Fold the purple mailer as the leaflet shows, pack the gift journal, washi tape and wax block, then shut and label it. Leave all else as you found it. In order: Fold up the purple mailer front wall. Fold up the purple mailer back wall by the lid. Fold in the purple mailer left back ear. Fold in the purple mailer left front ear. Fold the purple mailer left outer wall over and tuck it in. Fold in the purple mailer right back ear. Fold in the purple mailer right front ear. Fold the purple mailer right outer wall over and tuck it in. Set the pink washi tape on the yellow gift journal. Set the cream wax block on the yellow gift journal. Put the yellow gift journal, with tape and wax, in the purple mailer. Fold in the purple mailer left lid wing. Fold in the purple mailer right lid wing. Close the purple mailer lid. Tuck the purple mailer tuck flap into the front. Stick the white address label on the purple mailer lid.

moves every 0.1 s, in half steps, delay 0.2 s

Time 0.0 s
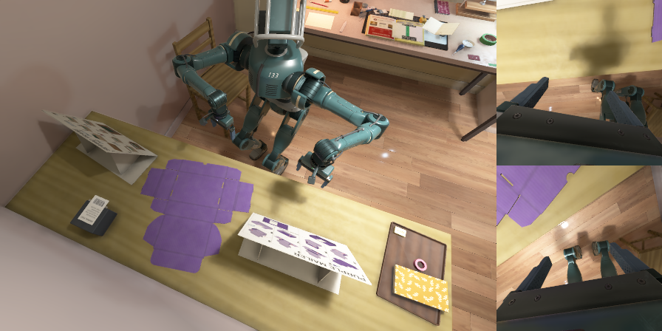C563 R465722406500600500423500564110e420676465 L561715343500600501423500564110e620681383

hold
R500496500 L500496500
R500486500e500486500 L500486500e500486500
R500474500e500472500 L500472500e500472500
R500462500e500462500 L500462500e500462500
R500452500e500458500 L500454500e498458500
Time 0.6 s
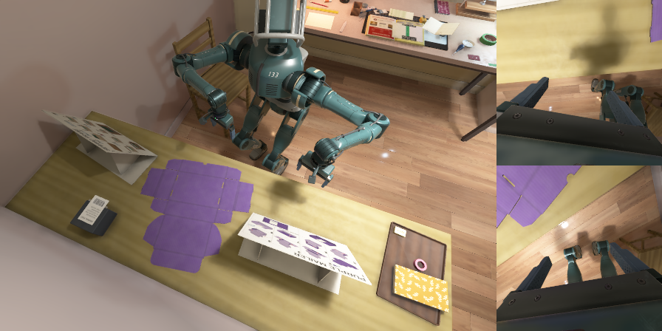C563 R465720406500600500423500564110e420675466 L561713343500600501423500564110e620680383

R500452500e500456500 L500452500e498456500
R500456500e500456500 L500454500e498456500
R500460500e500458500 L500458500e500458500
R500460500e500460500 L500460500e500460500
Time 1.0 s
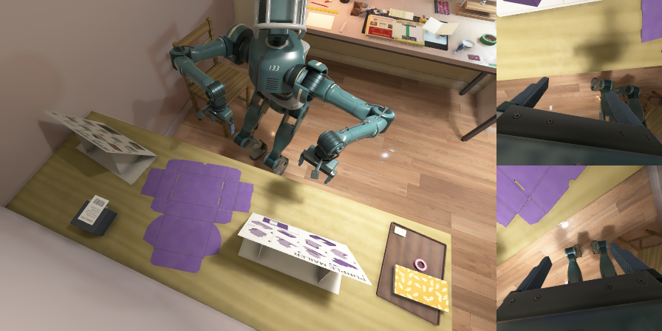C563 R465710406500600500423500564110e421666466 L561703343500600501423500564110e620671383

R500460500e500460500 L500462500e500460500
R500460500e500460500 L500462500e500460500
R500460500e500460500 L500460500e500460500
R500462500e500462500 L500462500e500462500
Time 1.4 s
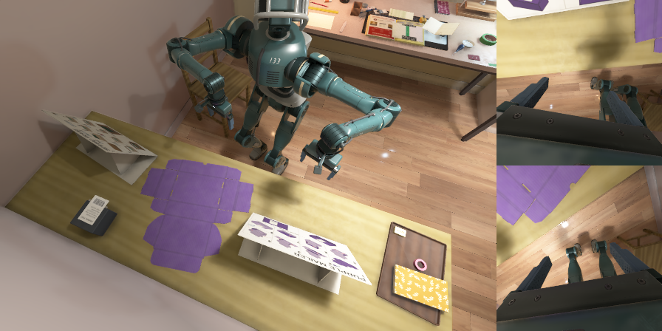C563 R465701406500600500423500564110e421656466 L561694343500600501423500564110e620662383

R500464500e500464500 L500464500e500462500
R500464500e500464500 L500464500e500464500
R500464500e500464500 L500462500e500464500
R500470500e500466500 L500470500e502466500
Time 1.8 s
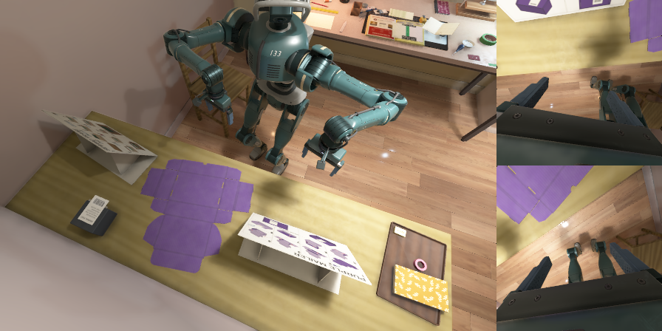C563 R465692406500600500423500564110e421648466 L561685343500600501423500564110e620653383

R500482500e498474500 L500482500e502474500
hold
L500500500
hold
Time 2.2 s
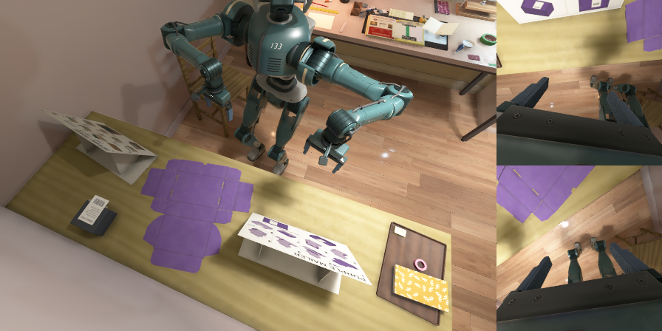C563 R465687406500600500423500564110e420641465 L561679343500600501423500564110e620646383

hold
hold
hold
R504500501501502496500
R510502500500504490500
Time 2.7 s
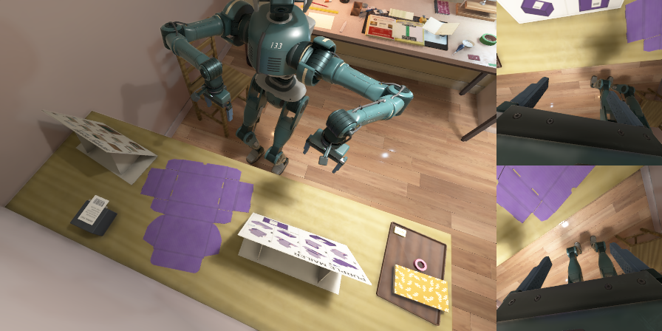C563 R465687406500600500423500564110e420641466 L561680343500600501423500564110e620646383

R516504501501508484500e495504505
R524504500500514478500e492504509
R533502499501518470500e488510514
R539500498503522460500e485514516
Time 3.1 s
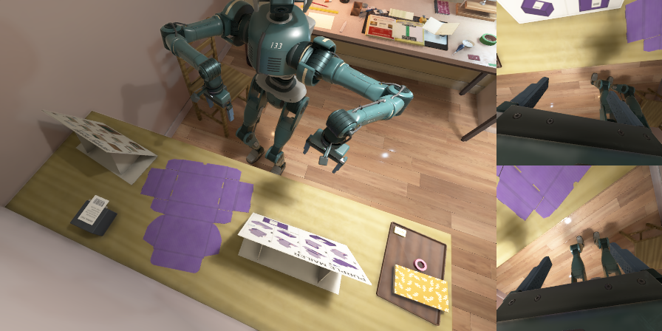C563 R467687407507600501425505566110e420641466 L561680343500600501423500564110e620646383

R541494495504528454500e482514521
R544484489505534448500e482518521
R543472485507540442500e479522527
R540460476511548435500e479524529
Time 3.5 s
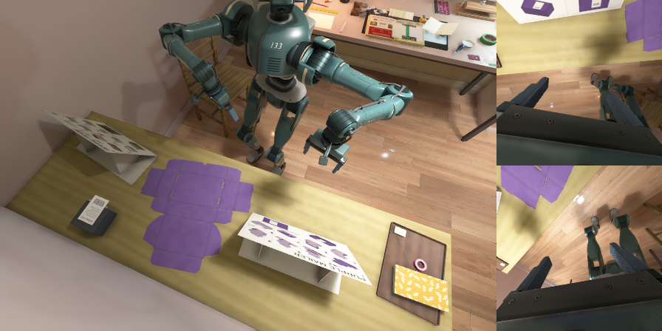C563 R475687406535594498443523579110e416644470 L561680343500600501423500564110e620646383

R528450468513554431500e478524533
R511438457518560426500e478526537
R488430447521564422500e477530543
R460426437526568417500e479530543 Le502496502
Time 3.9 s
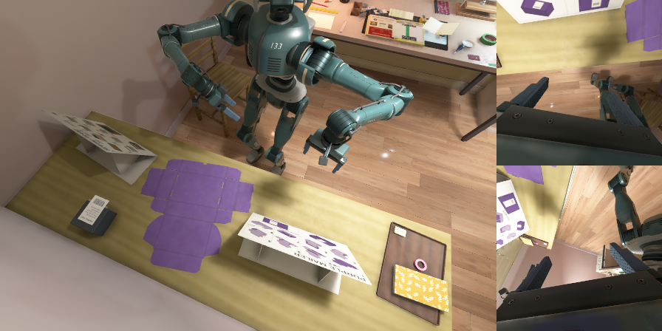C563 R484679401572568485489533594110e412649476 L561680343500600501423500564110e620646383

R429430429530572414500e480528545
R393442426535576411500e482530548
R359460430538580407500e484530550
R331488442542580408500e485524554
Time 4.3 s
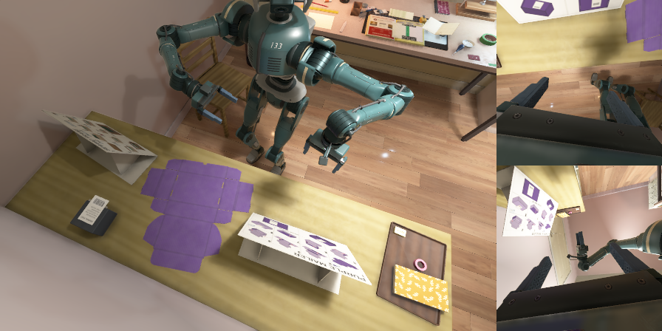C563 R475664387584524451551500586110e407655485 L561680343500600501423500564110e620645384

R308516458544580408500e488522551
R292550480544582406500e491528557
R290578506544582404500
R298594532542580404500
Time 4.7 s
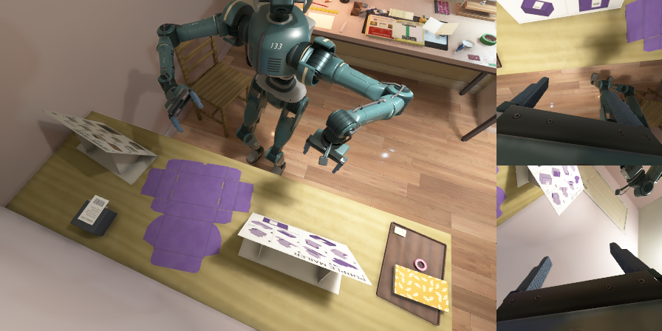C563 R439660374545498411566433534110e404660497 L561680343500600501423500564110e620646384

R311606554540580405500e497512544
R333608576536578407500e499512544
R362616597533578408500e499506540
R391612608530576414500
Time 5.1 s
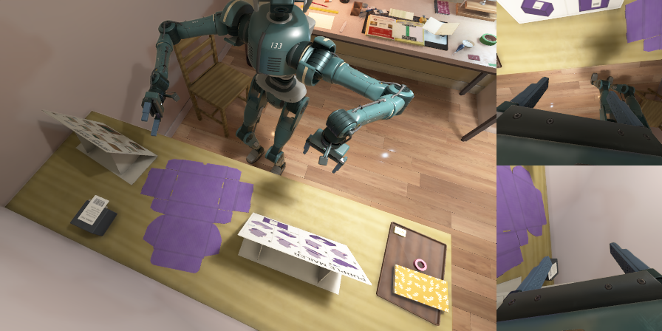C563 R394680380488518402504402481110e403663508 L561680343500600501423500564110e620645384

R420608615528572417500
R447592613523566425500
R466578610522562431500e501494529
R485566601521558437500e501492520
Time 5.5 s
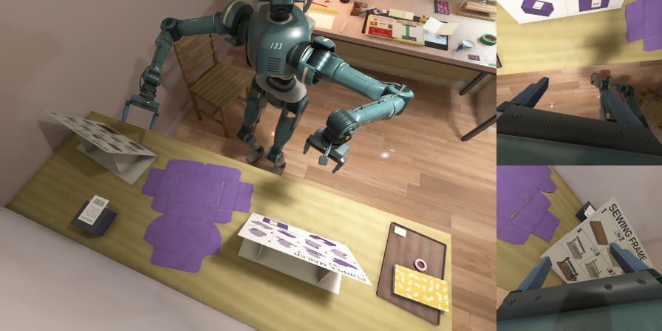C563 R369705404463558427431431480110e403665517 L561680343500600501423500564110e620645384

R501554591518554440500e501494518
R511544581517548448500e501496516
R515534571516542454500e503496519
R518524562513534460500e502496514
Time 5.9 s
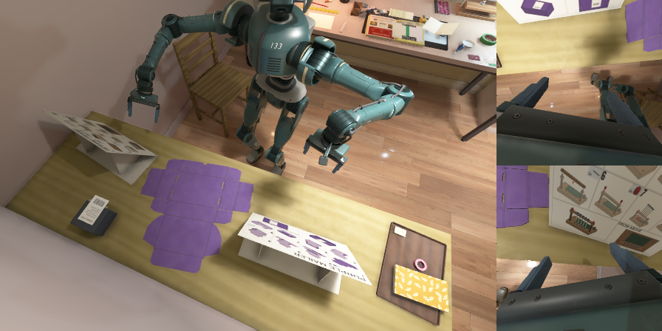C563 R365720427472584454404474512110e403664523 L561680343500600501423500564110e620645384

R518518550511528467500
R516512539510522475500
R514508527507516483500
R510504516504510488500
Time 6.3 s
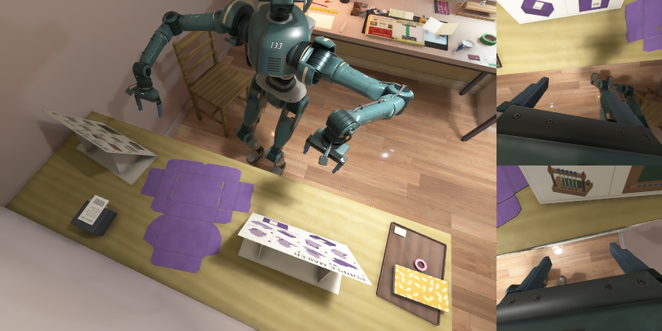C563 R369726441489594469408501538110e404663526 L561679343500600501423500564110e620645384

hold
R500500502
hold
hold
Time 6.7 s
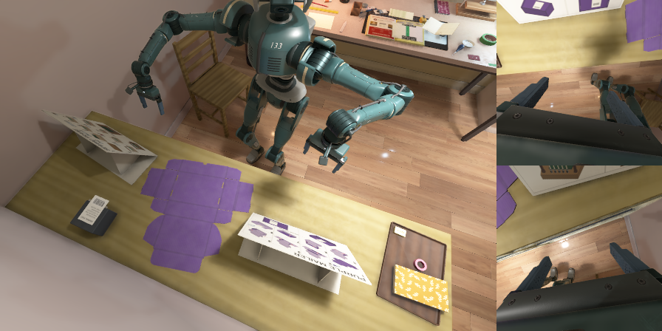C563 R371727445495596473412508546110e404663527 L561680343500600501423500564110e620645384

hold
L498498498498500498500
L497496491495498495500
L494494487491496490500e486488490
L489492482490494488500e476482484
L482490477486494486500e471478481
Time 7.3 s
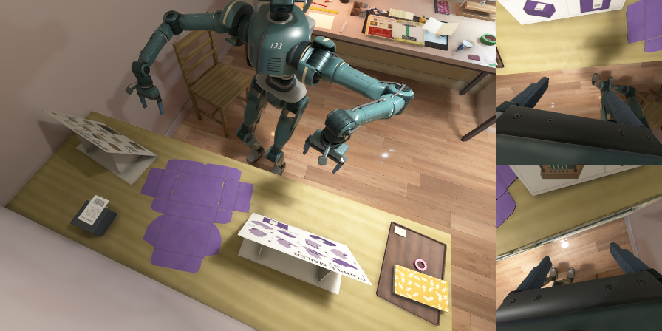C563 R371727445495596473412508546110e404663527 L560679342502600499423502564110e619644383

L474488473483496483500e463472478
L464490472481496483500e454470474
L450492470479496482500e444472470
L436494471476498484500e433478467
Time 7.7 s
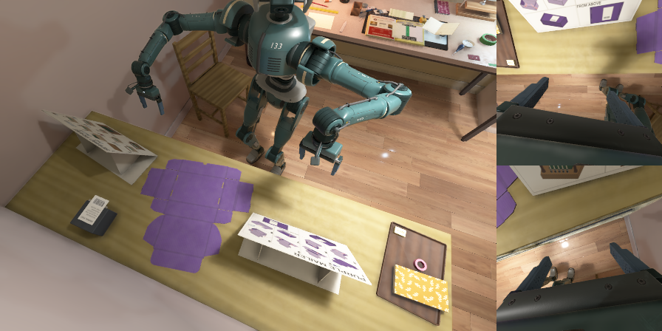C563 R371727445495596473412508546110e404663527 L556677337514598489422518560110e613639379

L421500475474502486500e423486465
L406510482473504490500e414494466
L390520492475506494500e406506466
L376532504478508496500e398522467
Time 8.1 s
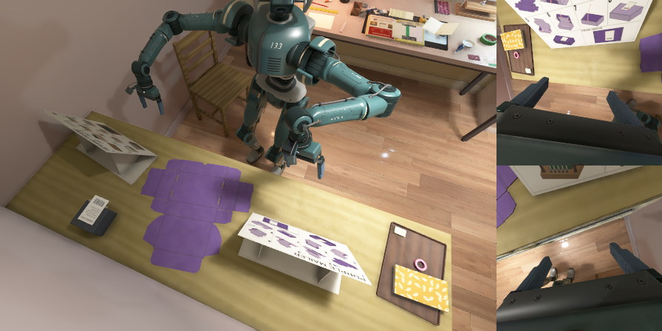C563 R371727445495596473412508546110e404663527 L543676331527592472425538554110e598634372

L367544519482510501500e393534472
L360556536485512508500e394546480
L360566552488514514500e394560489
L361574570493512517500e399576498
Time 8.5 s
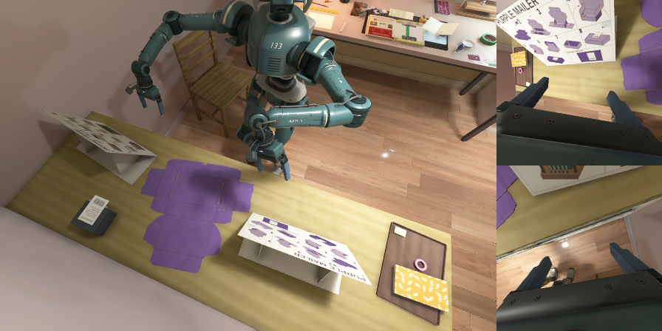C563 R371727445495596473412508546110e404663527 L516683332527585455429549550110e575638365

L364578587500510522500e399584508
L372580599506508523500e410592520
L385576609510504526500e414594530
L398570615514500527500e427592539
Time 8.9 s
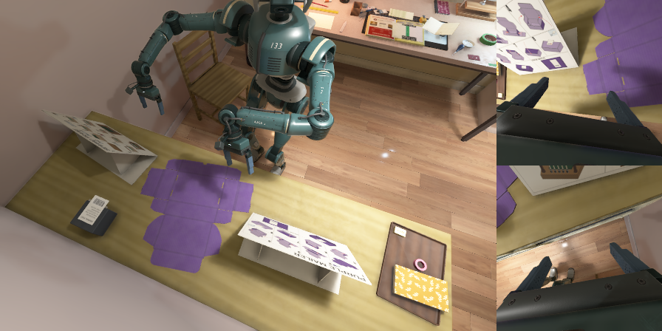C563 R371727445495596473412508546110e404663527 L485699347513585449428543554110e552654364

L412564615516498525500e438592546
L427556612518496523500e447582550
L438548607521494522500e457576554
L448538597521492518500e465570555
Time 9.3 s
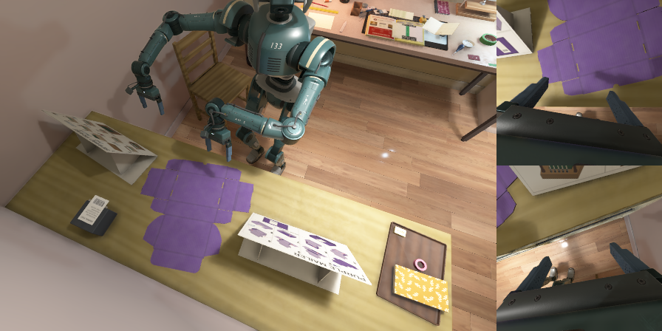C563 R371727445495596473412508546110e404663527 L461714371496590458421523557110e535674372

L459532589522490516500e471560552
L468524574518490513500e478548545
L475518563514492510500e483540542
L482514550513492508500e488530535
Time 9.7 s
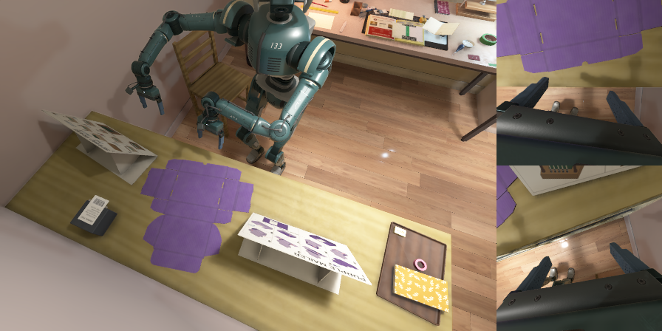C563 R371727445495596473412508546110e404663527 L449724394485595472416503554110e526690384

L488508535509494506500e492520525
L493504519506498503500e496512513
hold
hold
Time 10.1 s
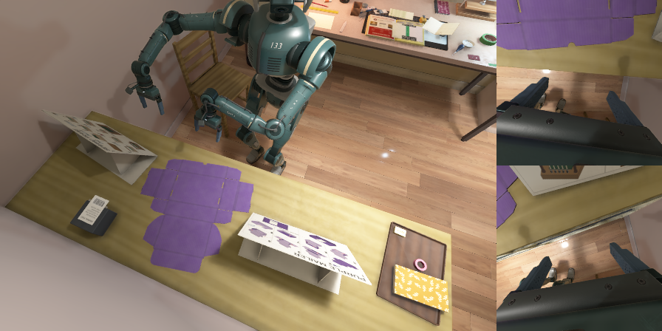C563 R371727445495596473412508546110e404663527 L445727405480596480413492548110e523697392

L500500500500500500500
B503502507
B508507522
B514514540
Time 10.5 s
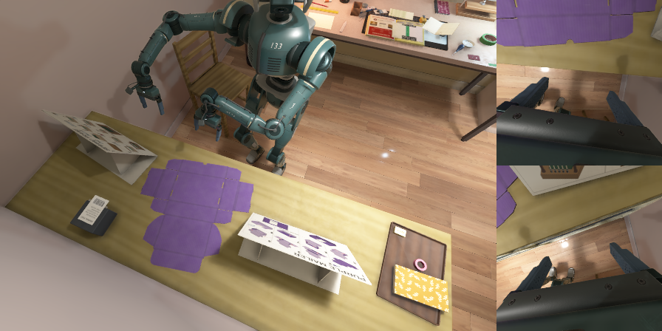C563 R371727445495596473411508546110e404663527 L445727406480596481413491548110e523697393

B519519553
B523521561
B523522563
B521520559
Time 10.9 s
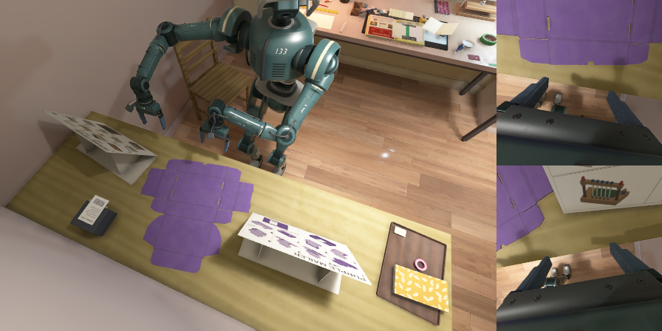C563 R379727415499596473406508534110e401663506 L457727386483596479407491536110e534697385

B518517549
B513512535
B506505517
hold
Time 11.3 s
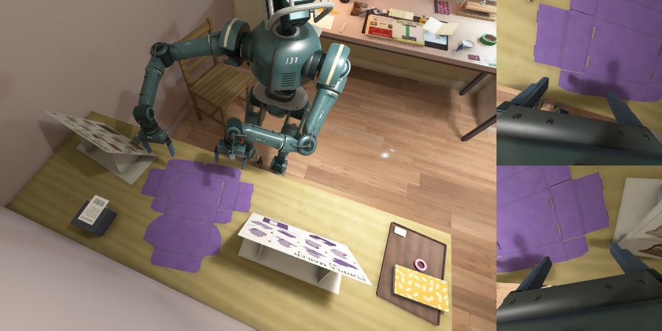C563 R394727377503596473402508517110e401663469 L476727362486596476402491520110e553697374

hold
hold
hold
hold
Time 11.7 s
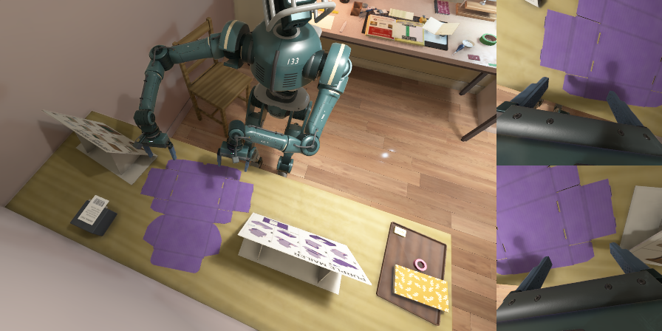C563 R396727375504596473402508516110e401663463 L478727361487596476402491519110e556697372

hold
R500542500500500500480 L502542498500500500480
R500586500500500500460 L505584497500500500460
R500602500 L505600497
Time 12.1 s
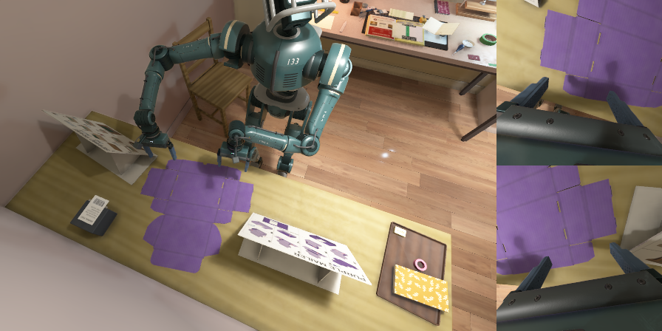C563 R396728375504596473402508516108e401663463 L478728360487596476402491518109e556697372

R498592502 L505590497
R500566502 L504564499
R500536500 L500534500
R500522500 L500522500
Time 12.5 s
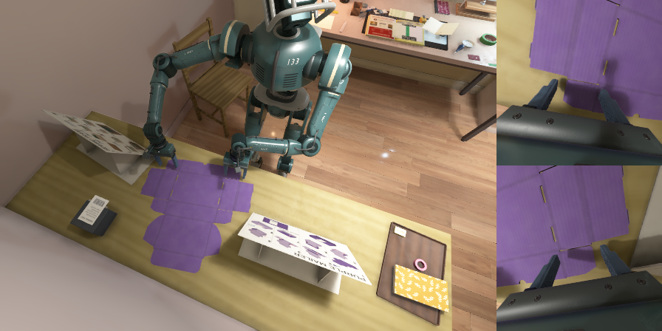C563 R396749375504596473402508516072e403670460 L479748360487596476402492518073e560705376

R500520500 L500520500
R500516500 L500514500
hold
hold
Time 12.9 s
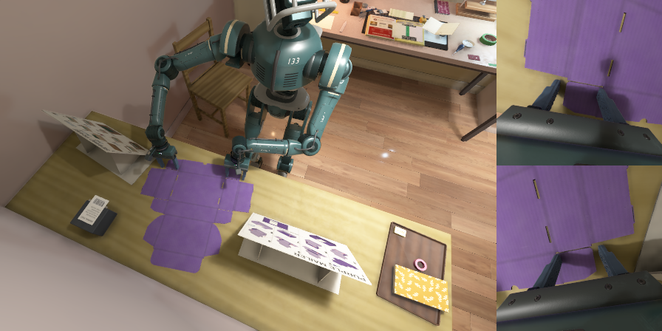C563 R396752375503596472402508516070e403673459 L479752360487596475402491519070e560706378

R508508501501500496500 L491508503
R516504501 L483504503
R520502501 L479502505
R518502501501502494500e499494496 L481502505501502504500
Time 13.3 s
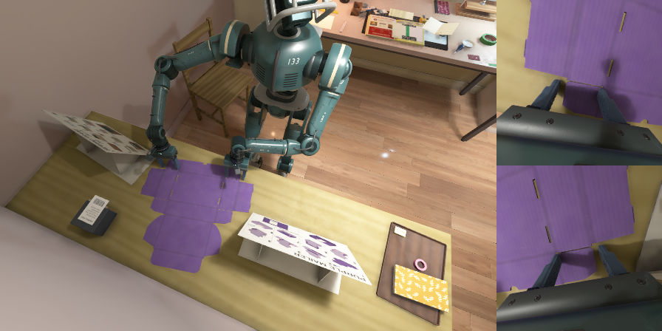C563 R396752375502596472402507516071e403673459 L479752360489596475402493518072e559706378

R517502509 L493502507
R519504521500504498500 L506502513501504504500e515502494
R531504535500506498500 L519502521502506502500
R543504546501508496500 L528502525502508502500
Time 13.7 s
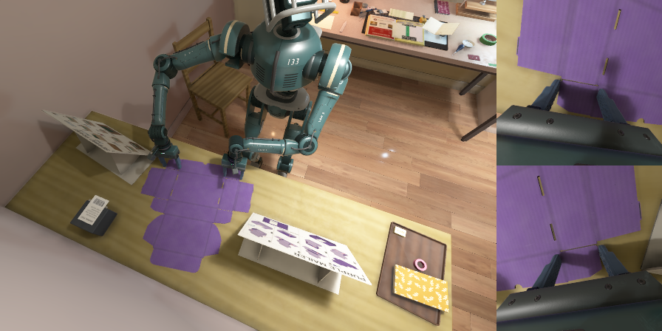C563 R399752376503596473402508517071e403672460 L476752361488596475402493520070e557706379

R549504547501510494500 L535502524502508502500
R553504545503510494500 L539502525502508500500
R558504544503508496500 L543502523502508500500
R560504542501508496500 L543502519502508502500
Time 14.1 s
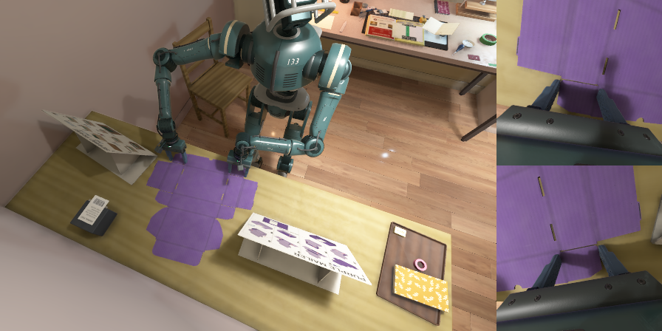C563 R406752385500596472403507524071e402670468 L483752365486596476404492526070e564708377

R564504541501510494500 L548502518502510500500
R566504539501510494500 L552504519502510500500
R571504538501508494500 L554504517502508500500
R573504536501508494500 L556504515502508500500
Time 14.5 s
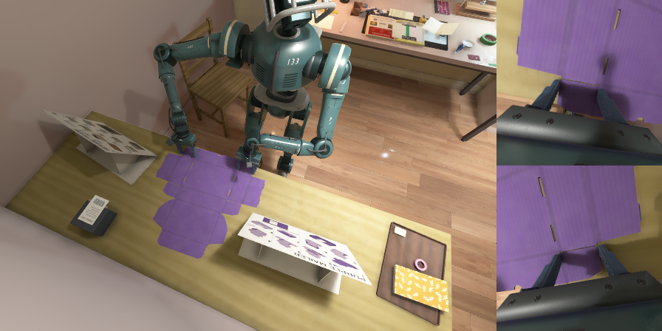C563 R418752394498596472405507530071e401669474 L493752369484596477406492532070e575710377

R562506529503508494500 L545504511502506500500
R547504520 L535504508502504498500
R522504514501502494500 L528502501
R502500511 L525498496e525492494
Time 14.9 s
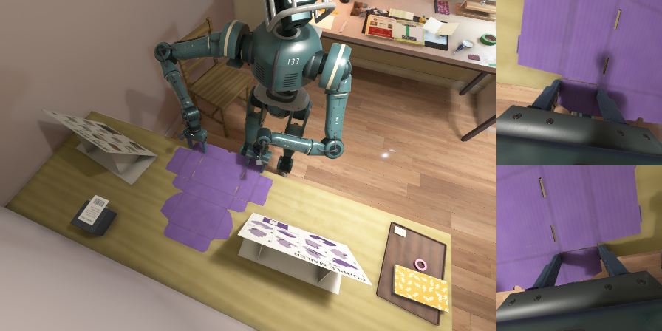C563 R430752400496596472407506535071e401669477 L503752372482596478408491538070e586710377

R492486509 L517484495
R498474500501504494480 L504472499498504500500
R526478464505518481500e498498463 L488478512488524500500
R556492428510532465460e503520421 L476492524478546498500
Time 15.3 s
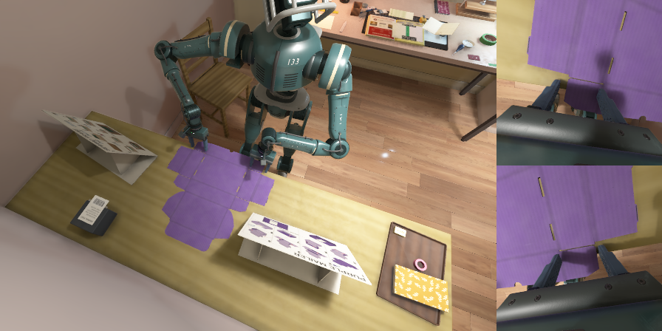C563 R430750402498596473407508536070e401668479 L508749371483596479408492538070e591709376

R567498412510538461460e511534409 L471500528472556495500
R572500410511540459460e517534412 L471498530472558495500
R570498410511540459460e522530416 L470498532472556497500
R565496415510536461466 L468500531472558497503
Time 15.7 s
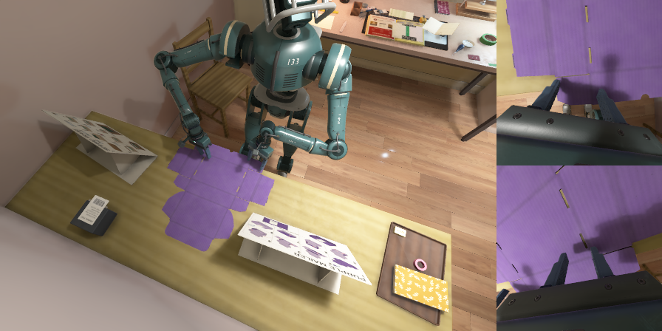C563 R442748387516596478423526558039e402672466 L503748376476592470427503568070e588707374

R539498450506522477500 L469502529472556495500
R512500486 L469504527472556495500
L467506525472556497500e480480485
L464512522470556497500
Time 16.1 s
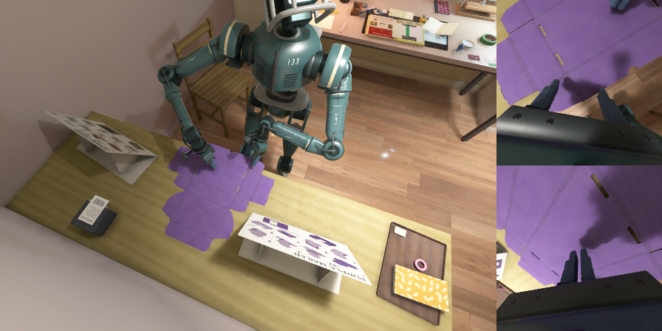C563 R453748372532592479445537575003e407678451 L496748383464586464463522590073e584704371

R498500500 L461516516470556495500
L460516512470556495500
L460516508468554497500
L463518504470550497500e476476488
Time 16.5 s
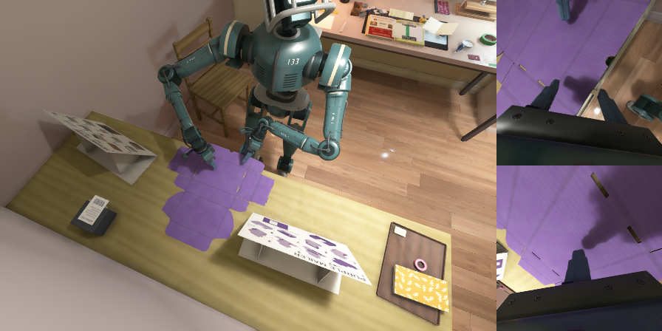C563 R453748373532592478444537574000e407678451 L488750387451579464504543590073e579700368

L475510502482530499500
L492502501494510499500
hold
L500500500502500500500
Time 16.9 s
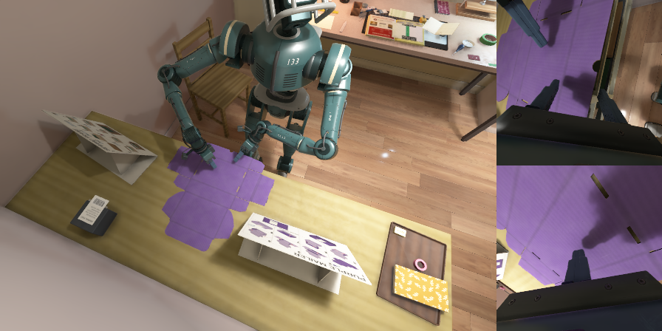C563 R453748373532592478444537574000e407678451 L481753388442574467530558576073e575696366

hold
hold
R498512500 L490506484500500500500
R494522499 L482510473500502500497
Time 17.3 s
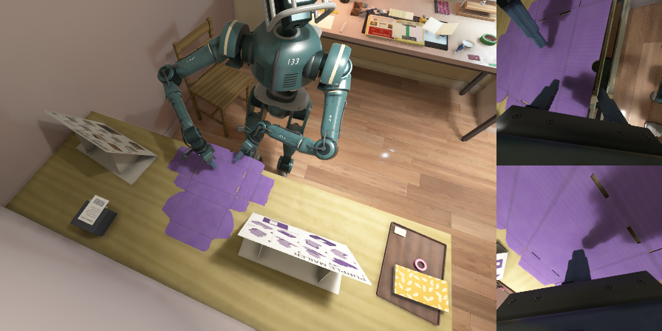C563 R453748373532592478444537574000e407678451 L481753388441574468531557576073e575696366

R492528499500502500500 L485504477
R494524499 L494496489500500500488
R498514500 L501488496
R499512504 L500482500500500500484
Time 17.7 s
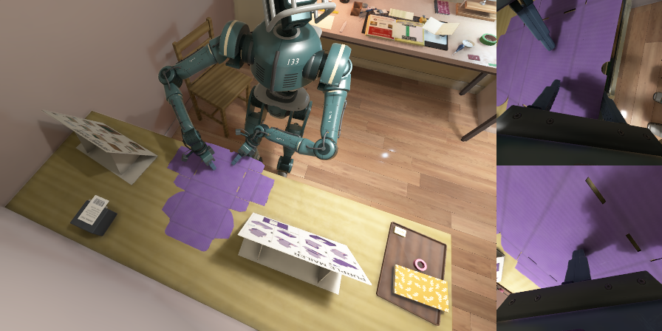C563 R452752372532592478445537575000e407679451 L479754384441574468531557576066e574695365

L500480502
L498476500500500502480
L498476498
L497476493500500500480
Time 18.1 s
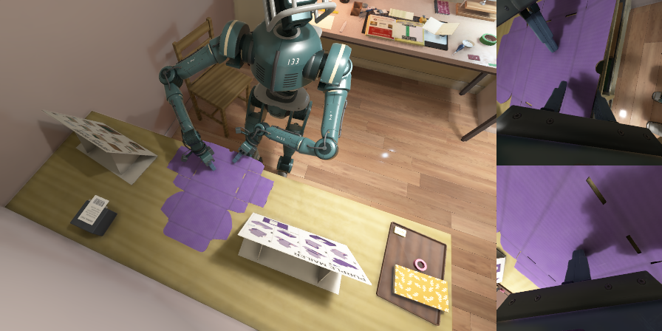C563 R452752372532592477445538574000e407680451 L479751385441575468532557576043e574694365

L495480491500500500500
L493482491500498502476
hold
L496494497500500500500
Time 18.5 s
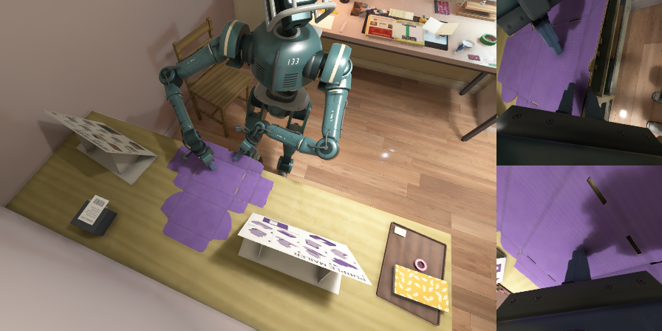C563 R451752372531592476445538574000e407680451 L479747384441574468532557576015e574692363

hold
hold
hold
R501490504 L502502502
R499468506502502498511 L503502505
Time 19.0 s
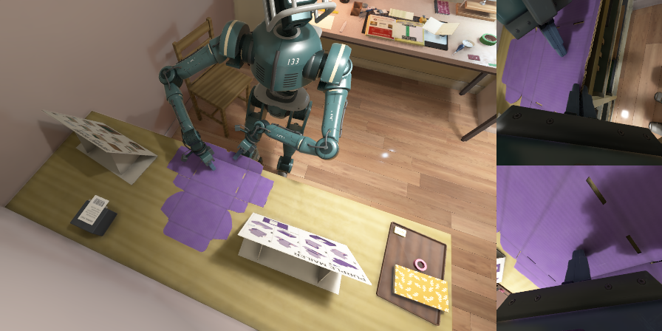C563 R451752372531592477445538574000e407680451 L478746383441574467531558575003e574691363

R489436506496510485500 L510500516511498498500e503494496
R476414510491516470522 L519500530519498493500
R468406511487520465500 L527498543533500487500
R468408511487520465513 L532498552543500483500
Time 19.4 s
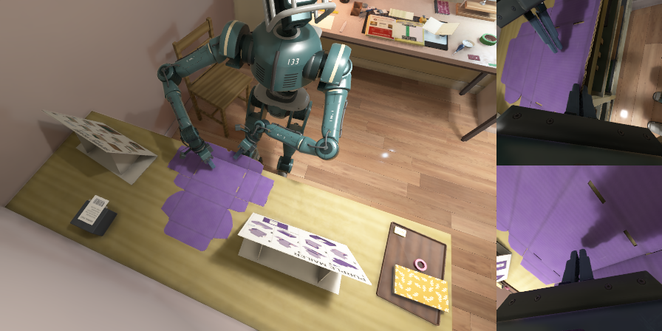C563 R451745373535590475449540576008e406677454 L479745385442575469531556576003e574690363

R474416508494520465500 L535498556548498482500
R479434507504520466500e493476531 L535500556548498482500
R488466500520518467500 L531502548543500483500
R497492493532516469503 L524504536537500486500
